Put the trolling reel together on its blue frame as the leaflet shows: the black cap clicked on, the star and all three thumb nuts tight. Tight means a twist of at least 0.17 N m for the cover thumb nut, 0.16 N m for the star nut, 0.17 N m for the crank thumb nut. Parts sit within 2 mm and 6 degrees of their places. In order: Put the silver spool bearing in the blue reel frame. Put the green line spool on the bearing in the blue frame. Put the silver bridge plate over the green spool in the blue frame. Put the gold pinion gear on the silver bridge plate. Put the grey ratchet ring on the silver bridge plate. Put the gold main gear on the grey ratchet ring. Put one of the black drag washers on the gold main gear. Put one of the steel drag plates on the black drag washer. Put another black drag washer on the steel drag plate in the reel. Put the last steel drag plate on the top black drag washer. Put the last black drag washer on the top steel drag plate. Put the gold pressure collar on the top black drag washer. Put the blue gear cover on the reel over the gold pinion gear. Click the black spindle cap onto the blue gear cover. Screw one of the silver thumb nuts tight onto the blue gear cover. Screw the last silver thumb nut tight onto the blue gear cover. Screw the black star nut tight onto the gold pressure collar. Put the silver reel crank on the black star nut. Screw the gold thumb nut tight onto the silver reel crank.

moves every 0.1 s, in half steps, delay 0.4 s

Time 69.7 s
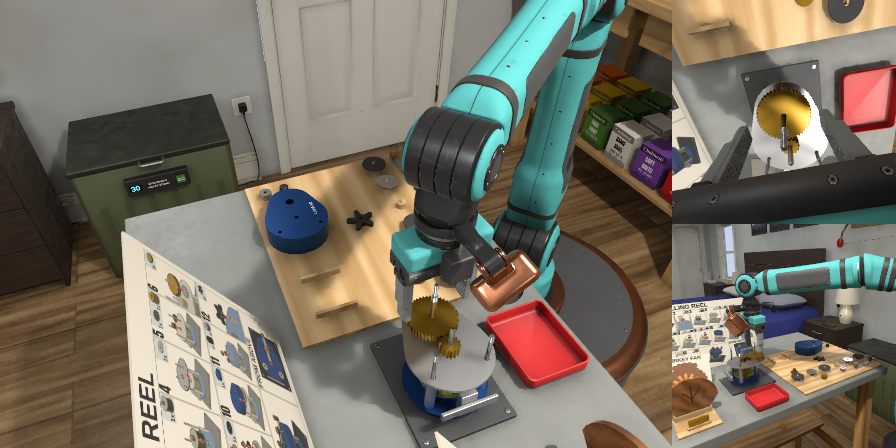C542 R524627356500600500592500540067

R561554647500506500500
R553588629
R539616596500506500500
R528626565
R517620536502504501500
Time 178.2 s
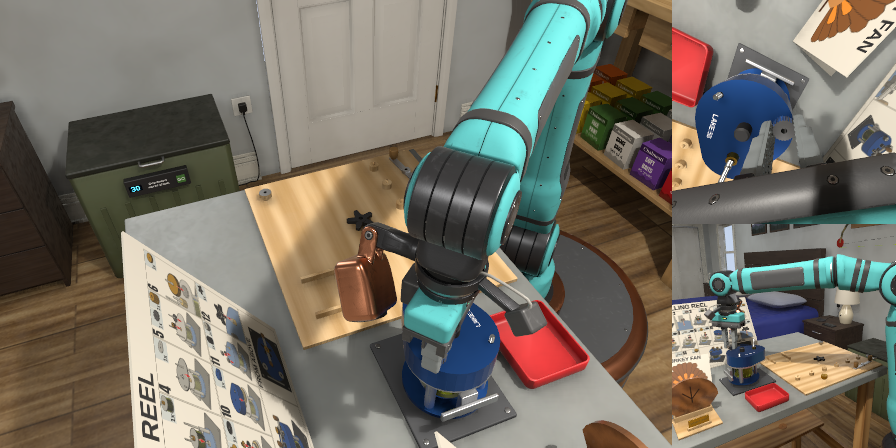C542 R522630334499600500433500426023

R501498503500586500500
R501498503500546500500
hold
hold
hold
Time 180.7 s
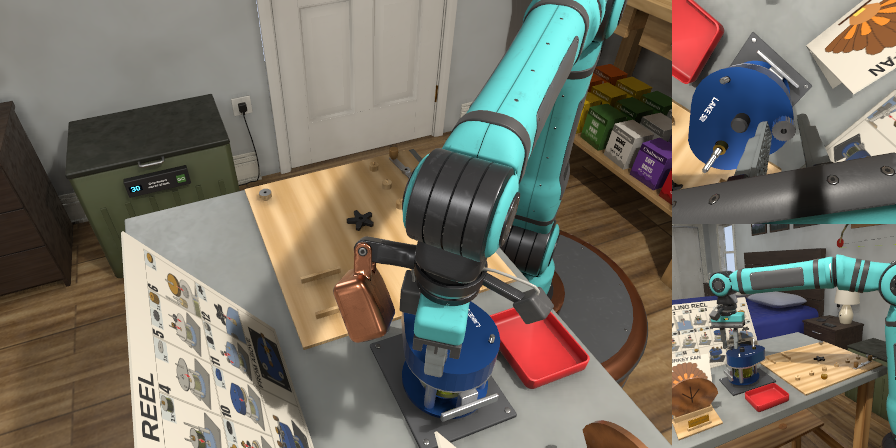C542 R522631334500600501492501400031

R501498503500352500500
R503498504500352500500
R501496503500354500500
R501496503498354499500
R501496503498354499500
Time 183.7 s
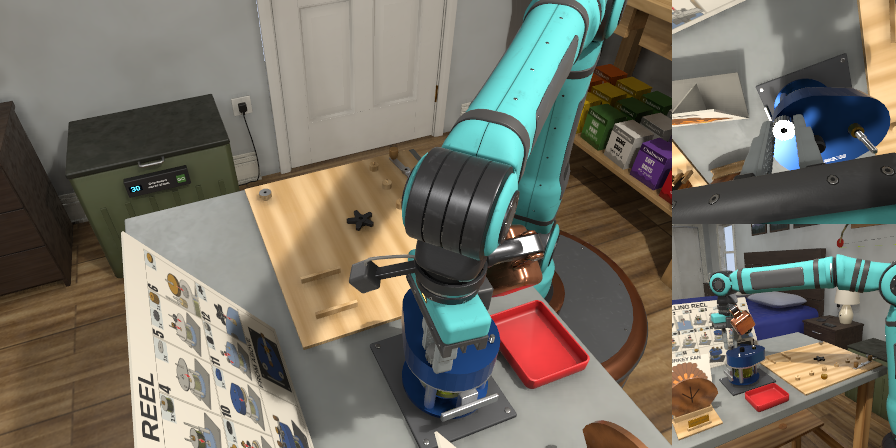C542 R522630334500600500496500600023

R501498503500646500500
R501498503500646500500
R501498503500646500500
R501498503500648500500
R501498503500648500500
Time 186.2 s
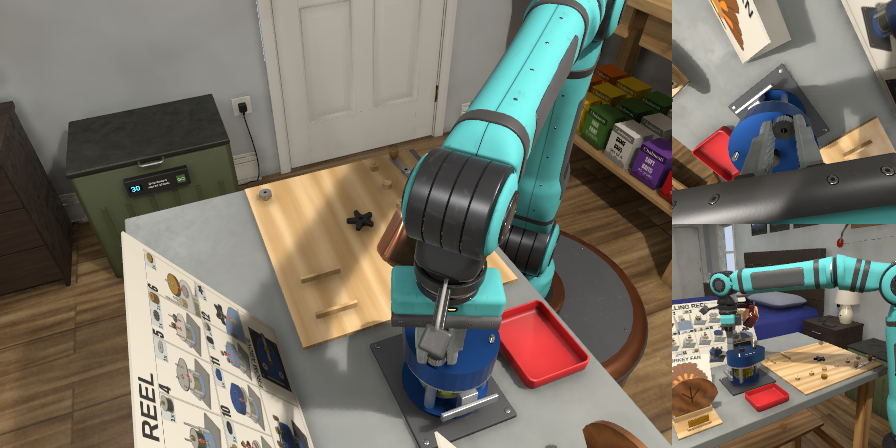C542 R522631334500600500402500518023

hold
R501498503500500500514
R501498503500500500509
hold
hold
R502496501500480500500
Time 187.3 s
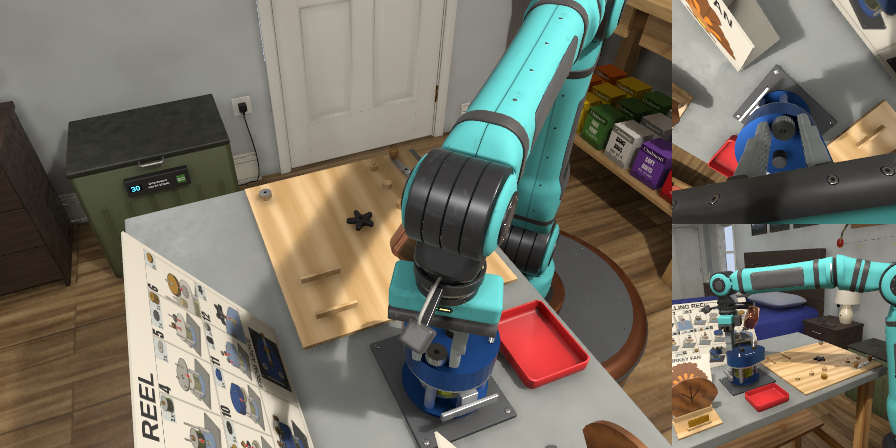C542 R522631334500600500402500520032

R501496503500354500500
R503496504499354502500
R503496504499352502500
R503496504498352499500
R501498503500352500500
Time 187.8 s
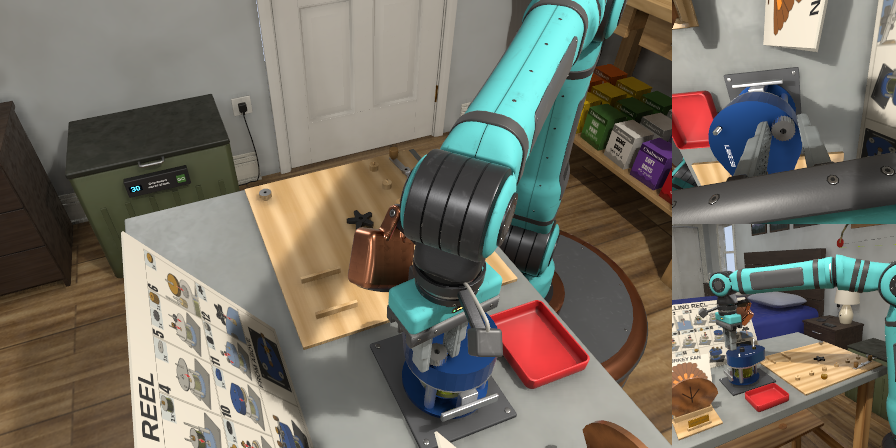C542 R522631334500600501423501437032

R501498503500354500500
R501498503498354499500
R501496503498354499500
R501496503498352499500
R502496501500352500500
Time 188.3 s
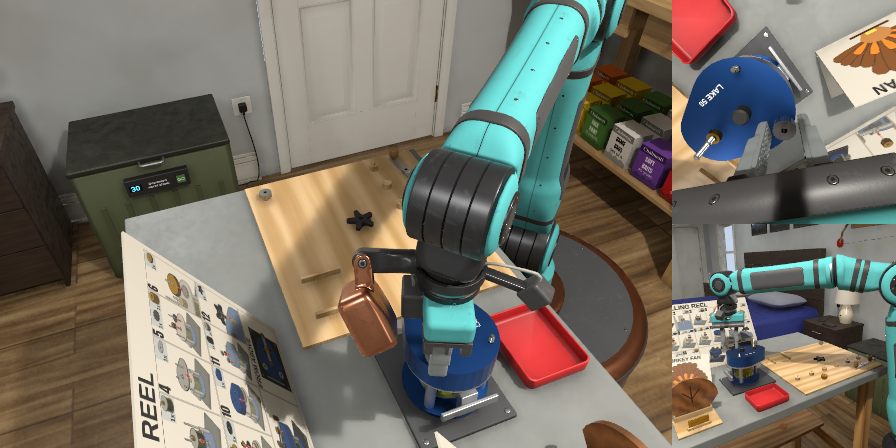C542 R522631334500600500512500401032

R502498501500352500500
R501498503500354500500
R501498503498354499500
R501496503498352499500
R501496503500352500500
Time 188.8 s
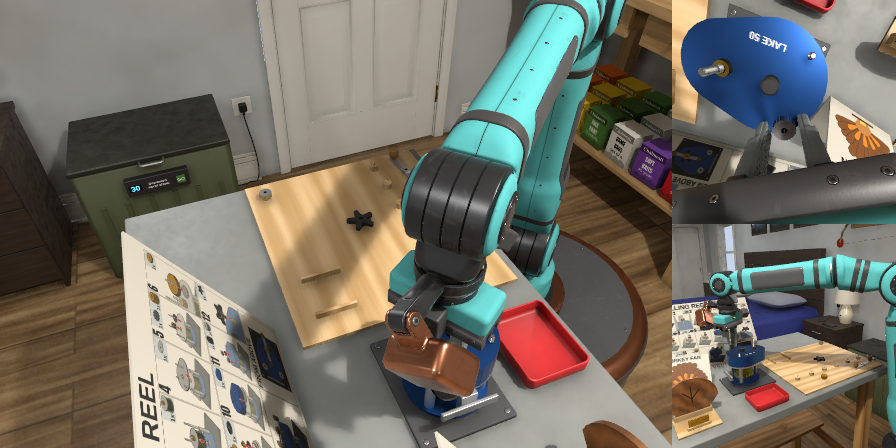C542 R522631334500600500590500457032

R501496503500352500500
R501498503500354500500
R501498503500354500500
R501498503500354500500
R501496503500352500500
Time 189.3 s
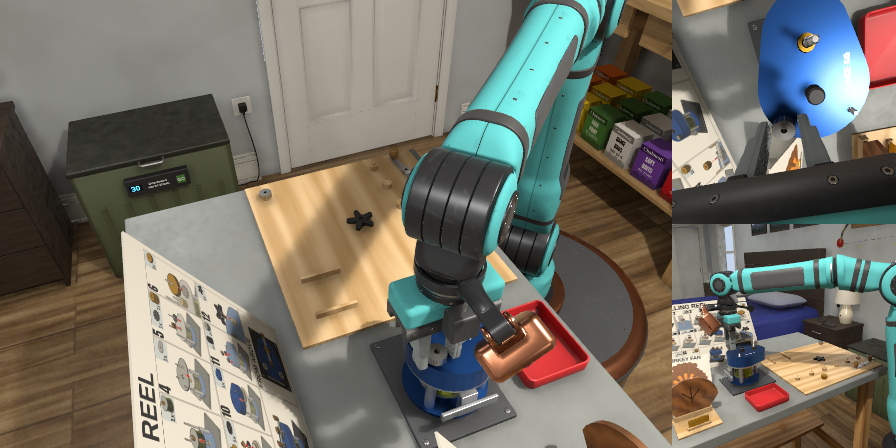C542 R522631334500600500584500554032

R502496501500352500500
R502498501500352500500
R501498503502356501500
R501498503502390501500
R501496503500434500483
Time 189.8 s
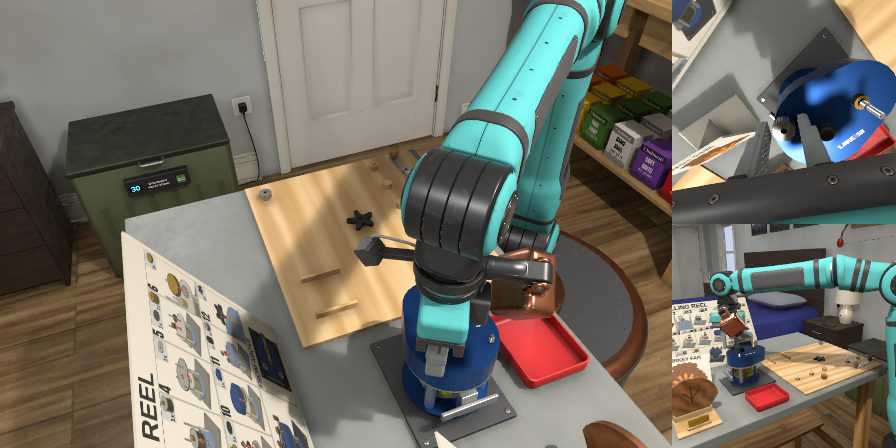C542 R522631334500600500500500600032

R503496504500470500500
hold
hold
hold
hold
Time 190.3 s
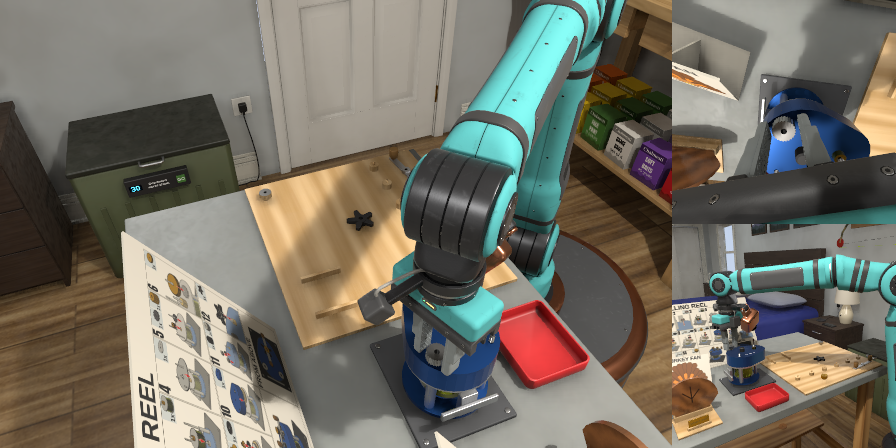C542 R522631334500600500430500572023

R503496504500546500500
R503498504500590500500
R503498504500628500500
R503498504500642500500
R503498504500648500500
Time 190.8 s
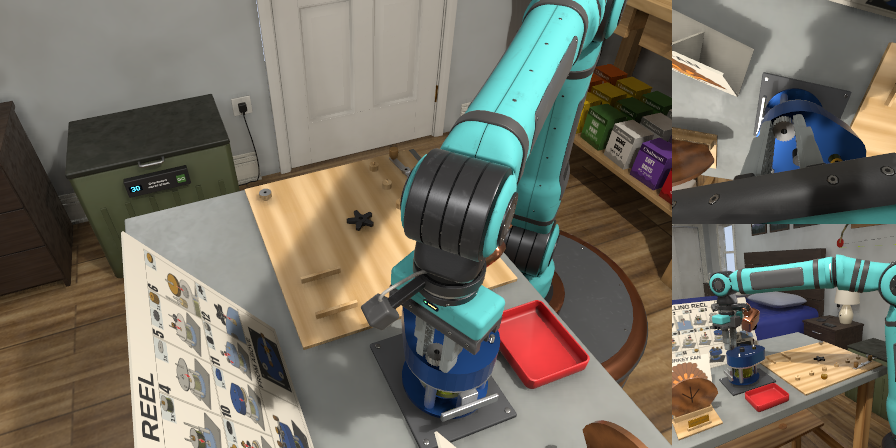C542 R522631334500600500431500572023

R501498503500648500500
R501498503500648500500
R501498503500648500500
R502498501500648500500
R502498501500648500500
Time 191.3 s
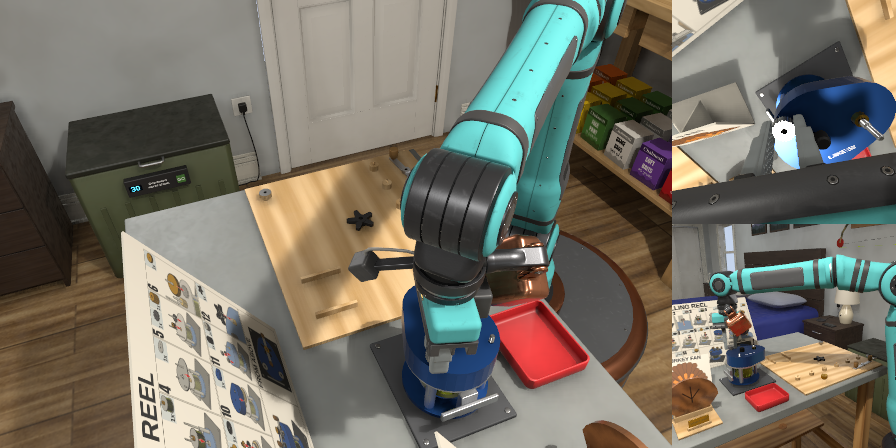C542 R522631334500600500515500599023

R502498501500648500500
R502498501500648500500
R502498501500648500500
R502498501500648500500
R502498501499646502500
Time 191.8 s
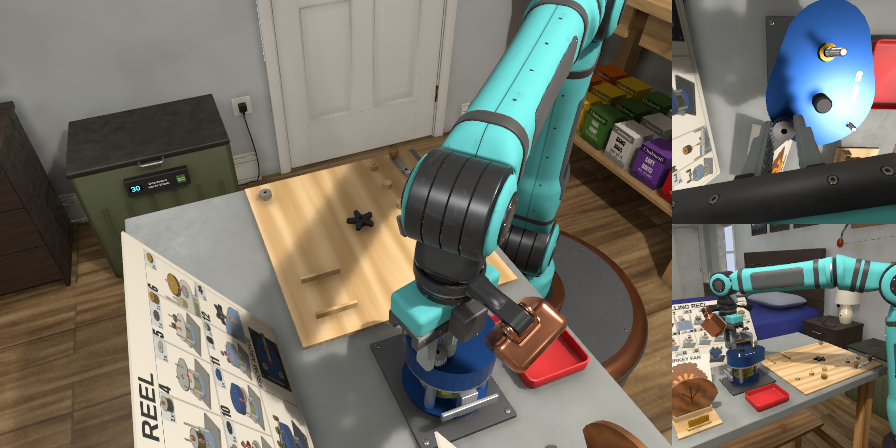C542 R522631334500600500592500539023

R501498503499646502500
R501498503499646502500
R499498502499648502500
R499498502499648502500
R499498502499648502500
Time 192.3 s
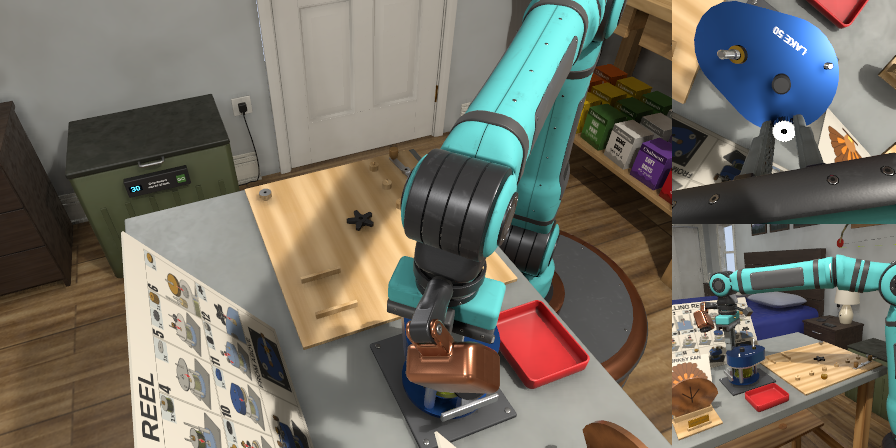C542 R522631334500600500583500444023

R499498502501648503500
R499498502502646501500
R501498503502646501500
R501498503502646501500
R501498503502648501500
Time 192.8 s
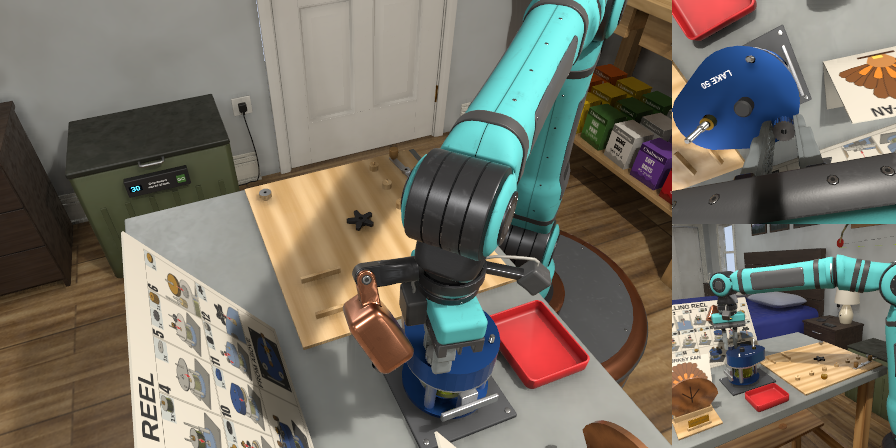C542 R522631334500600500496500400023

R501498503502648501500
R501496503500648500500
R501498503500648500500
R501496503500628500500
R501496503500584500500
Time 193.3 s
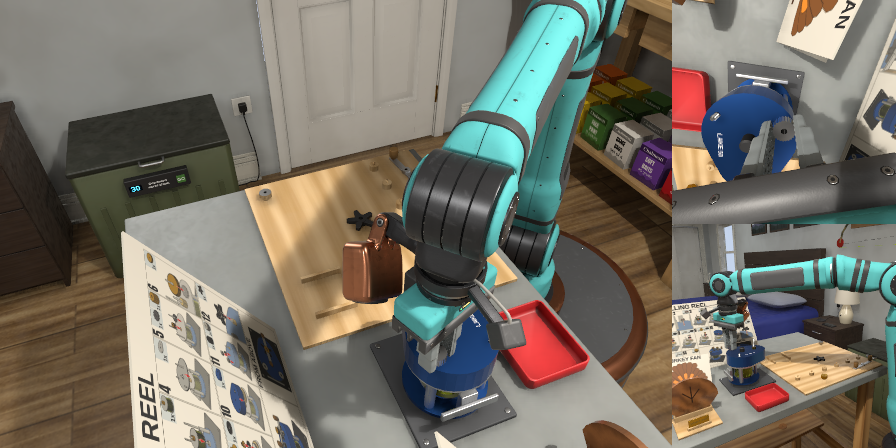C542 R522631334500600500414500450023

R501496503500544500500
hold
hold
hold
hold
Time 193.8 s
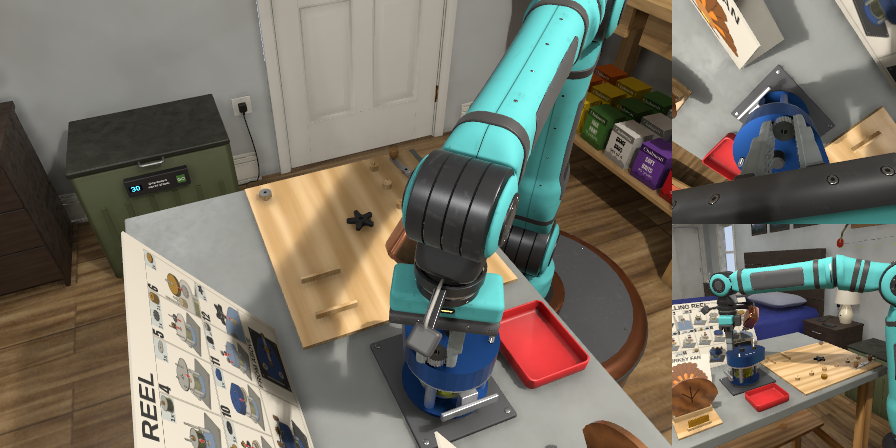C542 R522631334500600500403500523023

R501496503500500500514
R501496503500500500509
hold
hold
R503498504500480500500
R503498504500438500500
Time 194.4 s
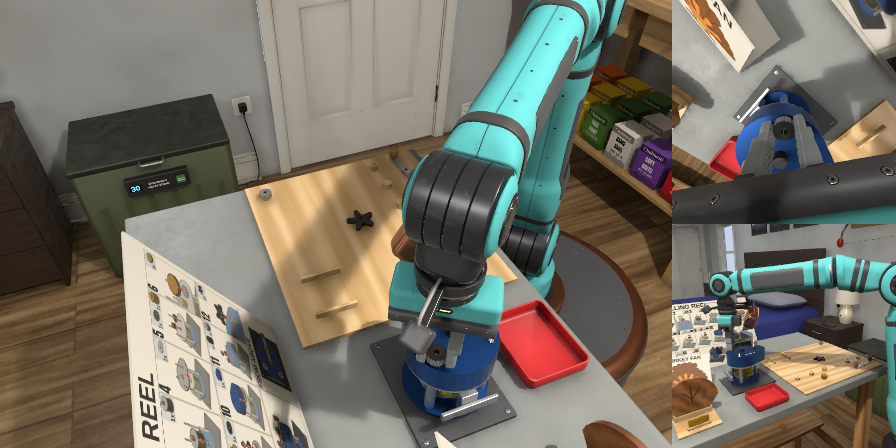C542 R522631334500600500403500525032

R501498503500396500500
R501498503500368500500
R501498503500358500500
R501496503500354500500
R501496503500352500500
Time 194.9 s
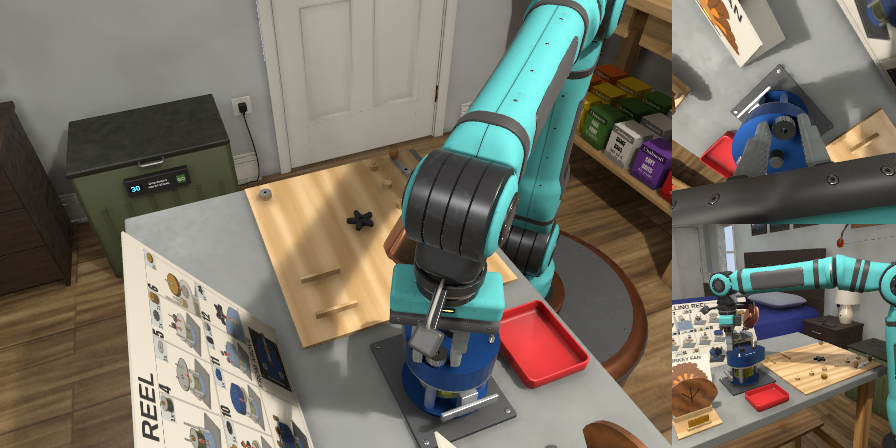C542 R522631334500600500400500500032

R501496503500352500500
R501498503500352500500
R503498504498354499500
R501498503498354499500
R501496503498354499500
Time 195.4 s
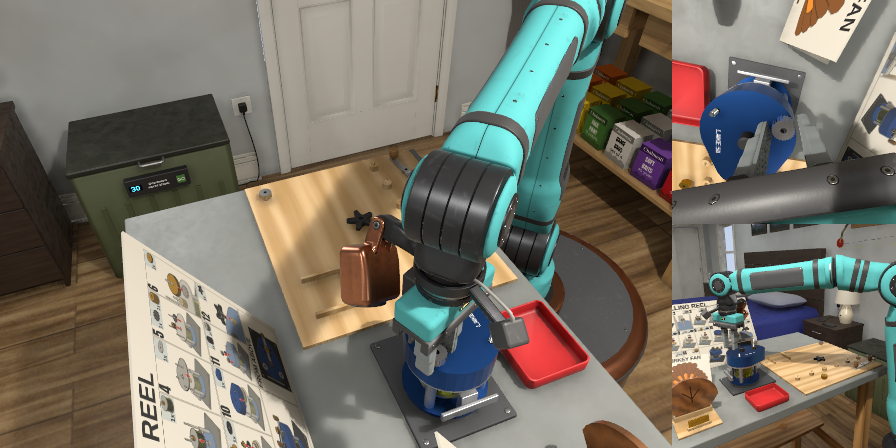C542 R522631334500600501445501416032

R501496503497352501500
R501496503497352501500
R503498504500352500500
R501498503500354500500
R502498501500354500500
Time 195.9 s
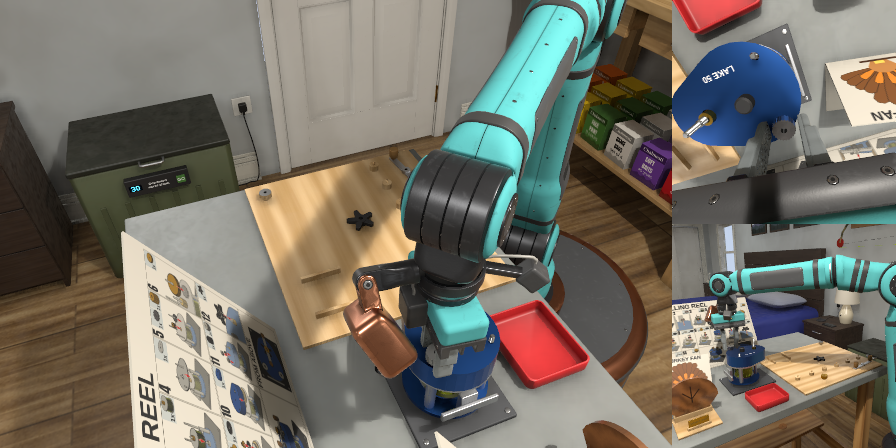C542 R522631334500600500541500409032

R502496501498354499500
R501496503498352499500
R501496503500352500500
R501498503500352500500
R501498503500352500500
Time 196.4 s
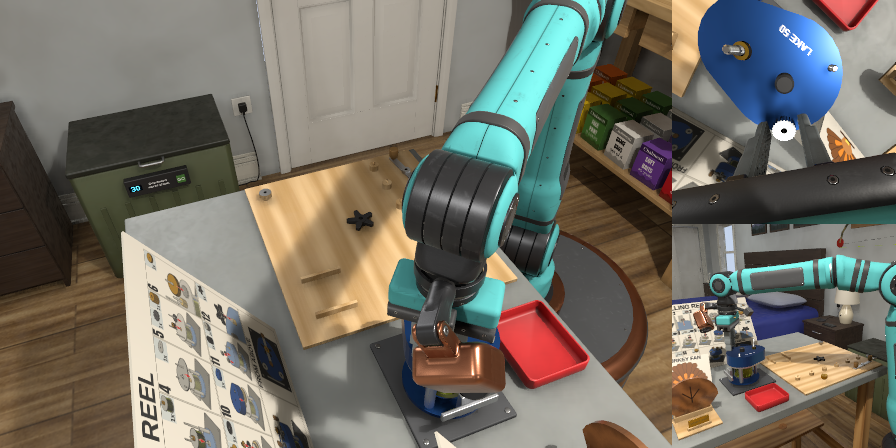C542 R522631334500600500599500486032

R501498503500354500500
R501498503500354500500
R501496503500354500500
R501496503500352500500
R501496503500352500500
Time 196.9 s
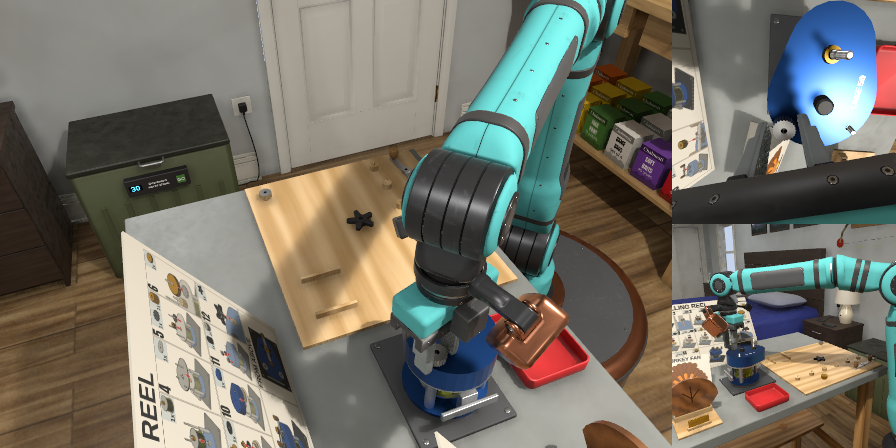C542 R522631334500600500565500576032

R502498501500352500500
R502498501502356501500
R502498501502390501500
R501496503502434501483
R503496504500470500500
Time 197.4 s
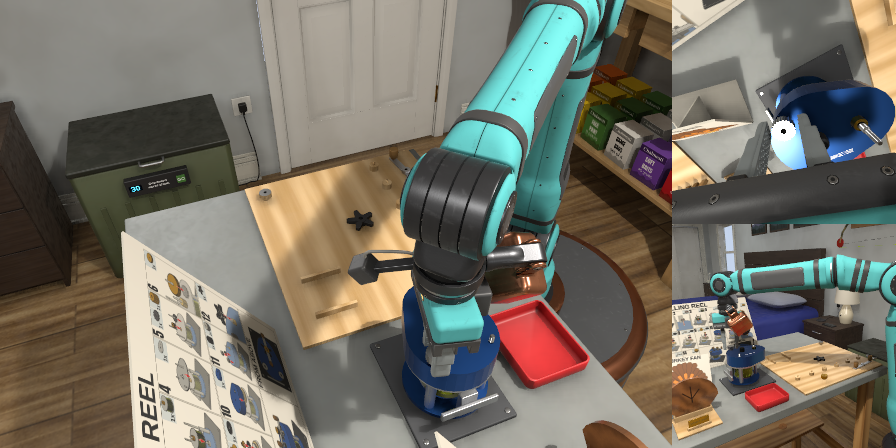C542 R522631334500600500470501595032

hold
hold
hold
hold
R503496504500546500500
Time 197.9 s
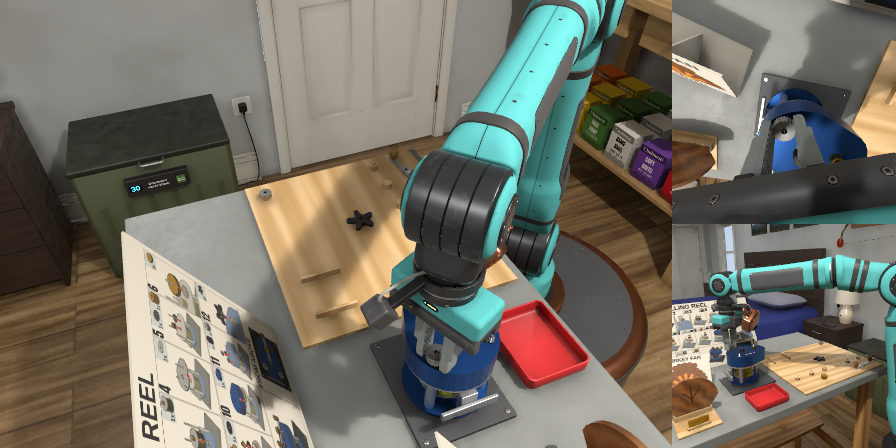C542 R522631334500600500429500570023

R503496504500590500500
R503496504500628500500
R503496504500642500500
R503496504500646500500
R503496504500648500500
R503498504500650500500
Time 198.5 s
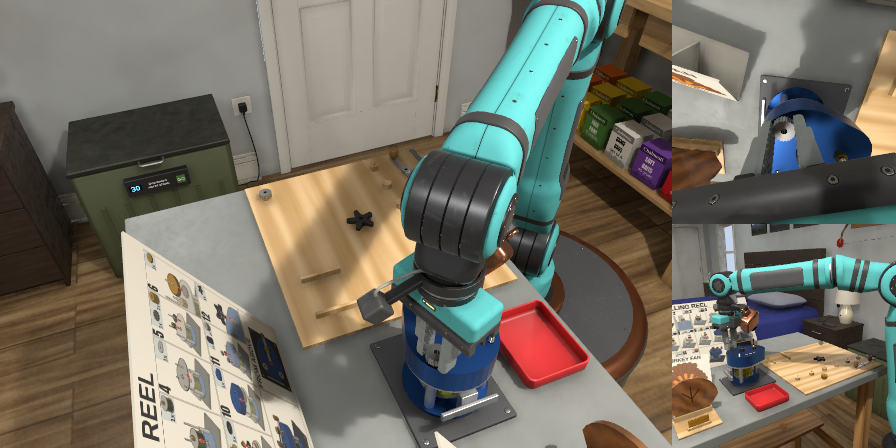C542 R522631334500600500449500586023

R502498501500650500500
R502498501500650500500
R502498501500648500500
R502498501500648500500
R502498501500648500500
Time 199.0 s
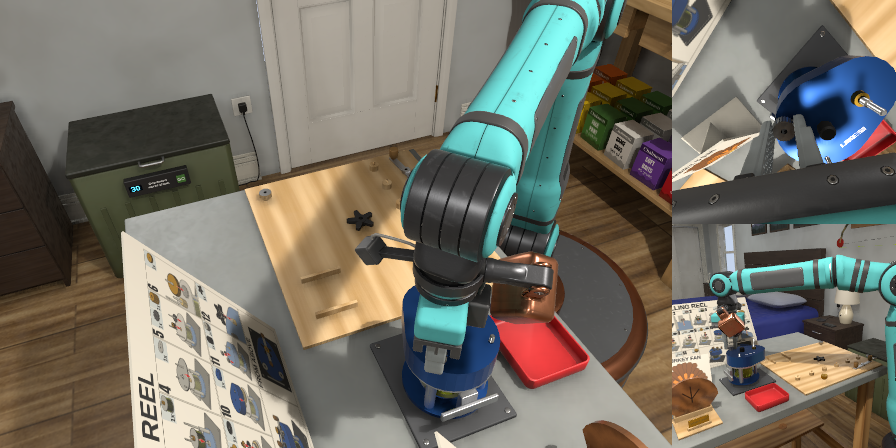C542 R522631334500600500544500590023

R502498501499650502500
R502498501499650502500
R502498501499650502500
R502498501499650502500
R500498500499650502500
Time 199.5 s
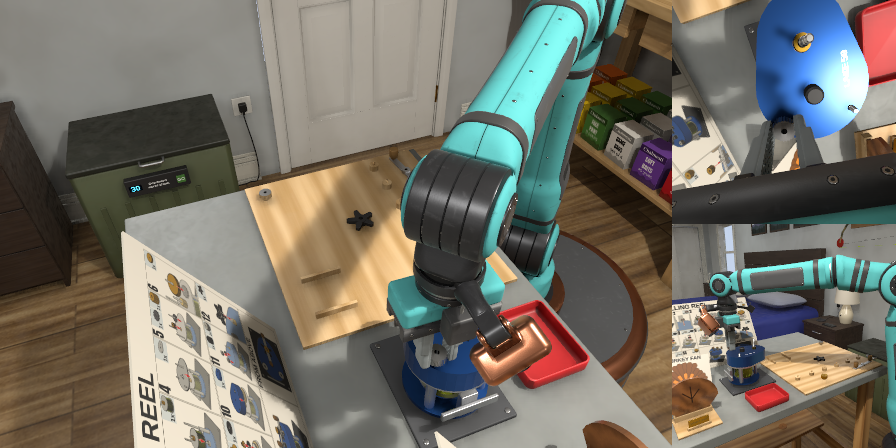C542 R522631334500600501599500511023

R499498502499650502500
R499496502499648502500
R499496502499648502500
R499496502501648503500
R499496502501650503500
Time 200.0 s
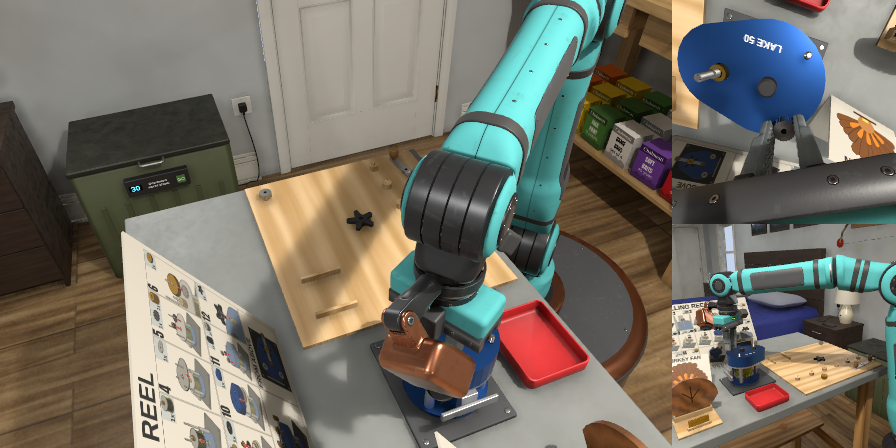C542 R522631334501600500562500422023

R499498502502650501500
R501498503500650500500
R501496503500648500500
R501496503500648500500
R501496503500648500500
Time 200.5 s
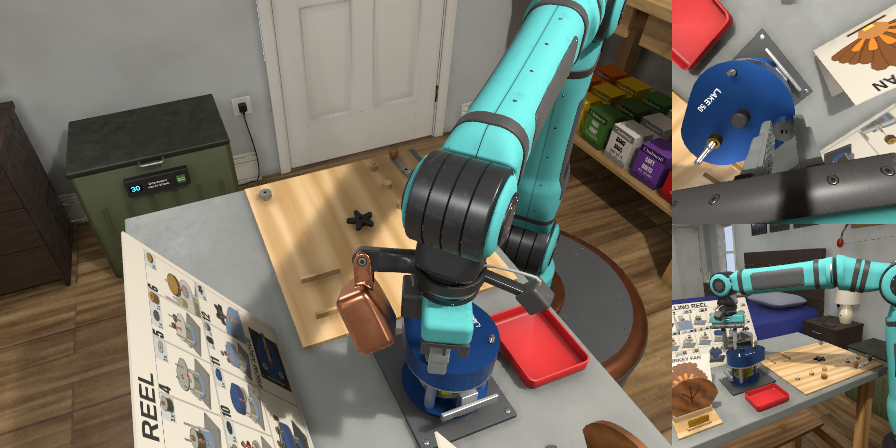C542 R522631334500600500467500405023

R501496503500648500500
R500496504500628500500
R500496504500586500500
hold
hold
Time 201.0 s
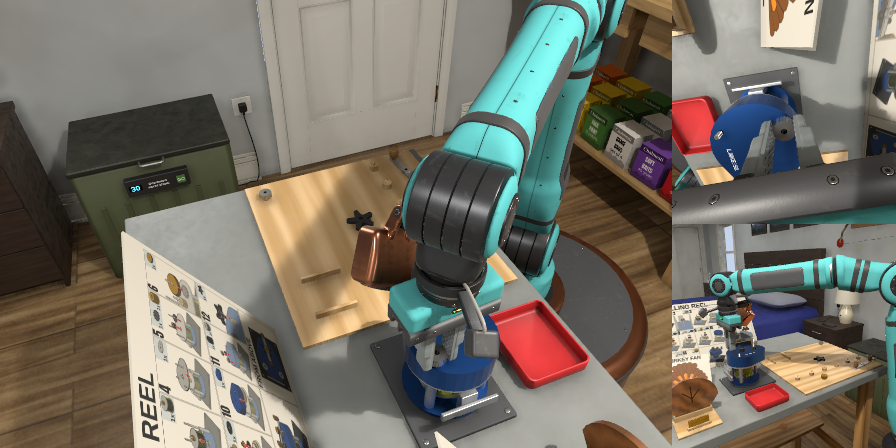C542 R522631334500600500403500477023

hold
hold
hold
R501496503500500500514
R501496503500500500509
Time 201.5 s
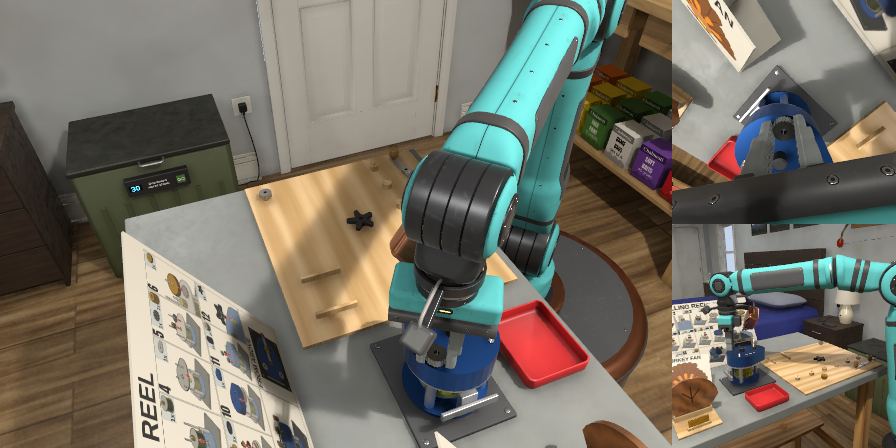C542 R522631334500600500403500525023

hold
R501498503
R501498503500478500500
R503498504500436500500
R503498504500394500500
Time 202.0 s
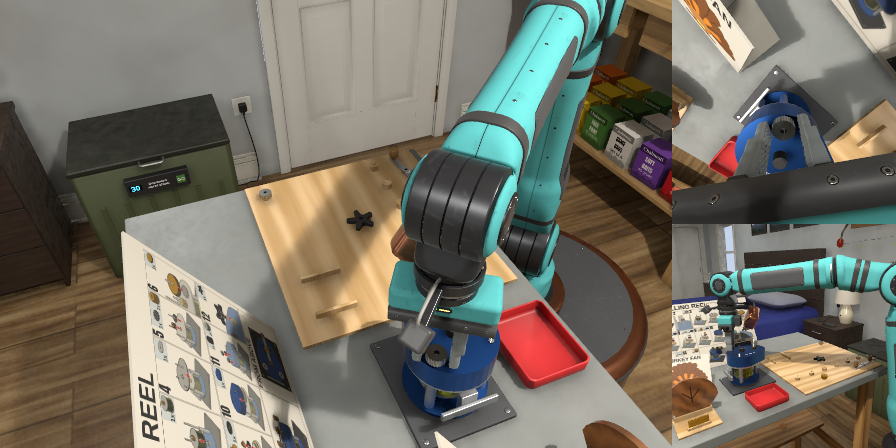C542 R522631334500600500403500525032

R501498503500368500500
R501498503500356500500
R501496503500352500500
R501496503499350502500
R502496501499350502500
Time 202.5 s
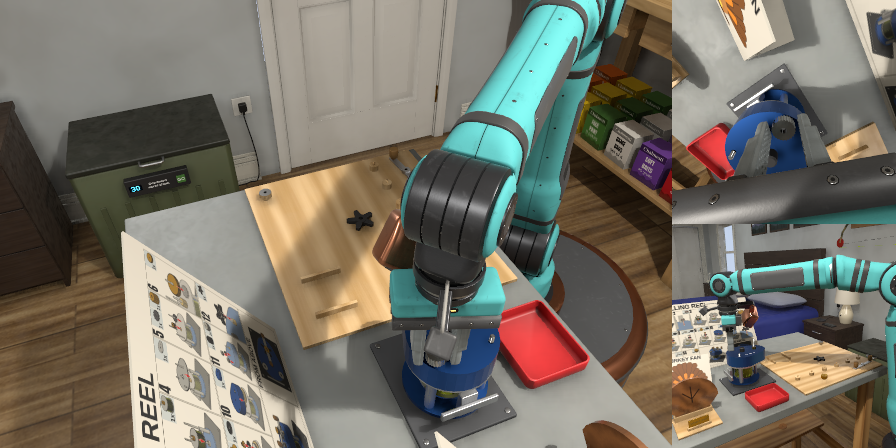C542 R522631334500600500402500481032

R502498501499352502500
R501498503500352500500
R501498503500352500500
R503496504500350500500
R503496504498350499500
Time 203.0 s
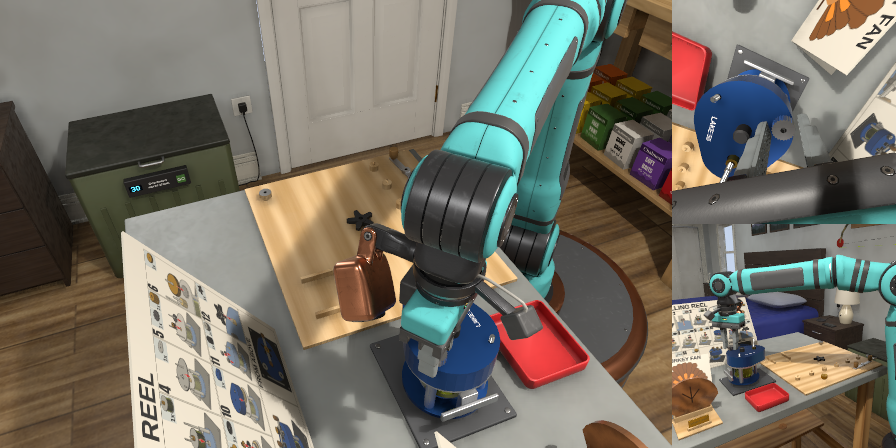C542 R522631334500600500465500406032

R503496504498350499500
R501498503498352499500
R501498503500352500500
R501498503500352500500
R501496503500350500500
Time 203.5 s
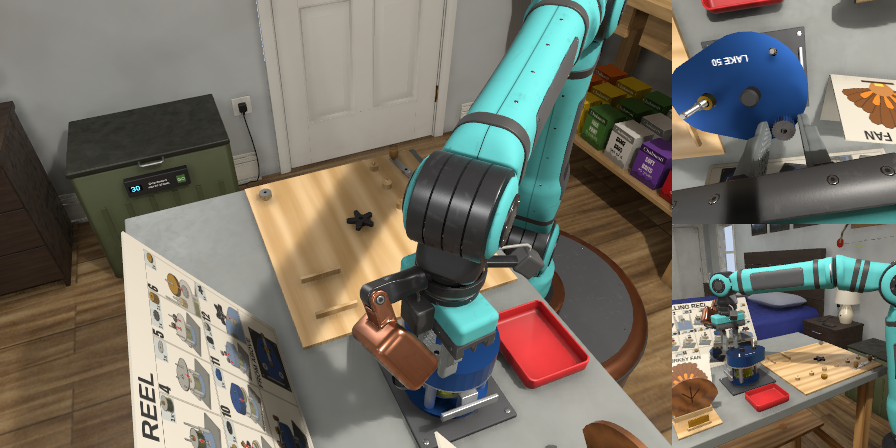C542 R522631334500600500561500421032

R501496503500350500500
R501496503500352500500
R502498501500352500500
R502498501501352498500
R501498503501350498500
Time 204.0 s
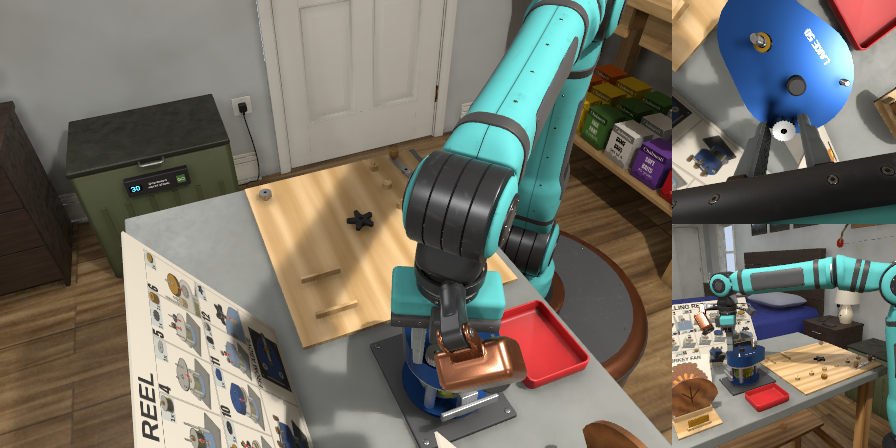C542 R522631334500600500599500511032

R501496503501368498500
R501496503500410500500
R501496503500452500483
hold
hold
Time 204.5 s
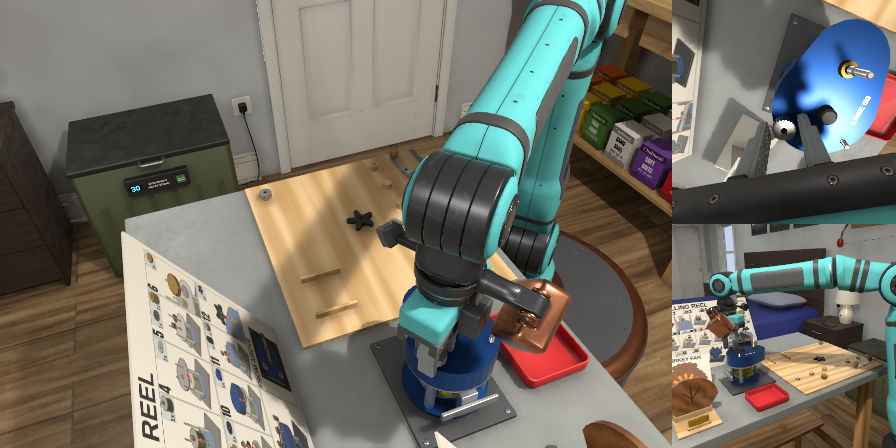C542 R522631334500600500538500593032

hold
hold
hold
R501498503500546500490
R501498503500592500500
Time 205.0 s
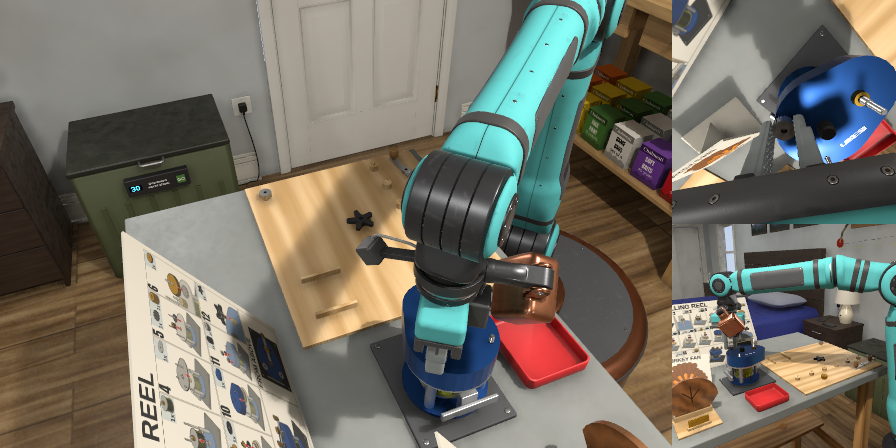C542 R522631334500600500525500597023

R501498503500630500500
R501498503500644500500
R501498503500648500500
R501498503500650500500
R501498503500652500500
R501498503500652500500
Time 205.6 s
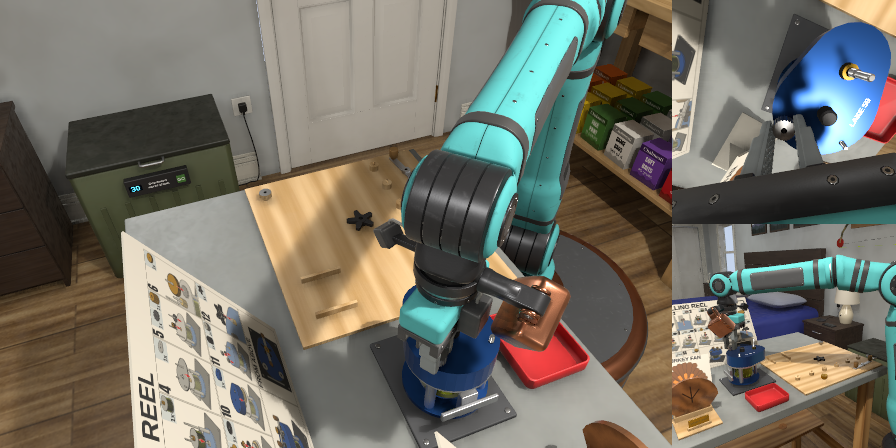C542 R522631334500600500573500568023

R501498503500652500500
R501498503500652500500
R501498503500652500500
R501498503500652500500
R501498503500652500500
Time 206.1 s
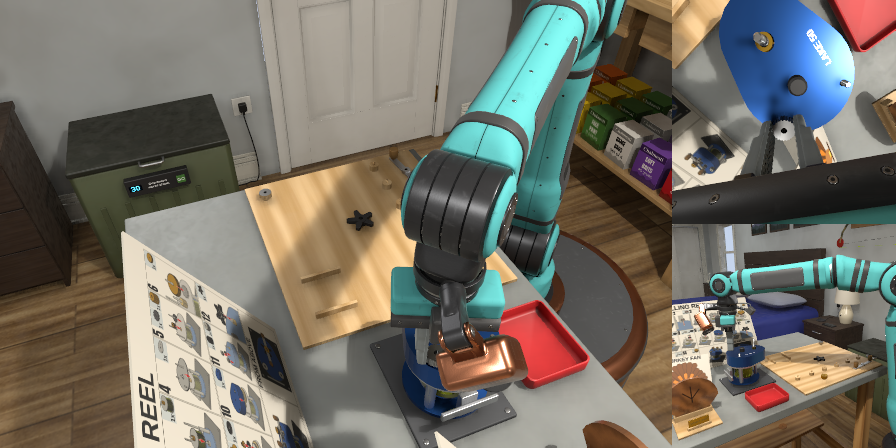C542 R522631334500600500596500472023

R501498503500652500500
R501498503500652500500
R501498503502644501500
R501498503502606501500
R501498503502562501500
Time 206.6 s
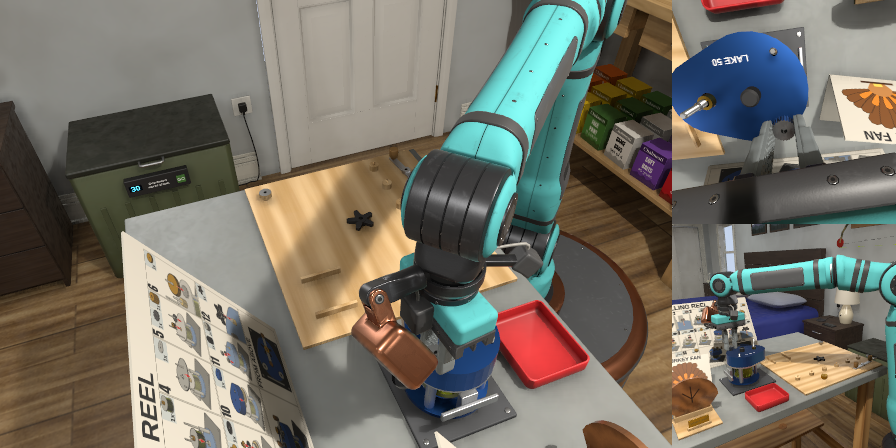C542 R522631334500600500525500403023

hold
hold
hold
hold
R501496503500538500500
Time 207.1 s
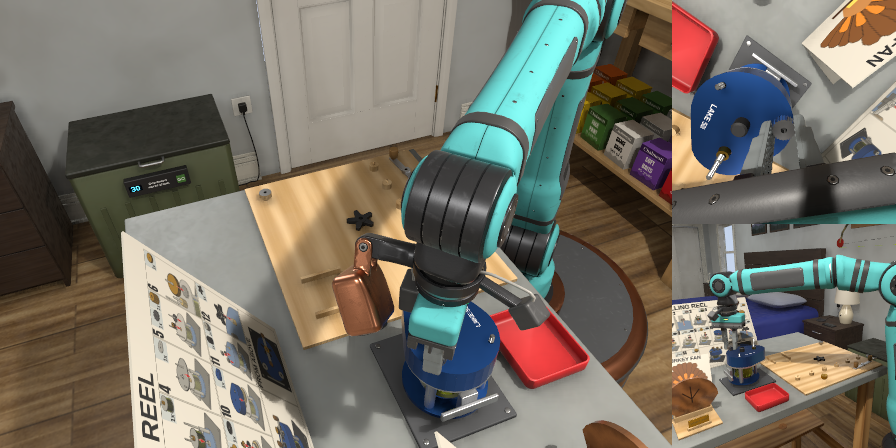C542 R522631334500600500461500408023

R501496503500574500500
R501496503500604500500
R502496501500608500500
R502498501500582500500
hold
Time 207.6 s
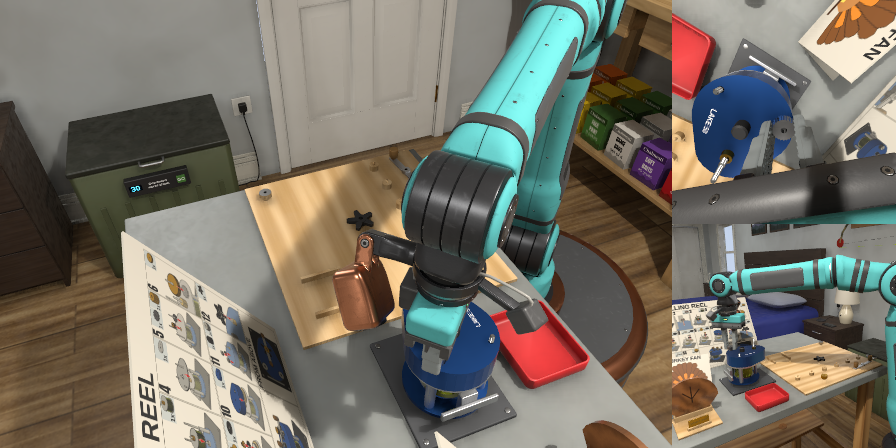C542 R522631334500600500447500415023

hold
R501498503
hold
hold
R501498503500502500514
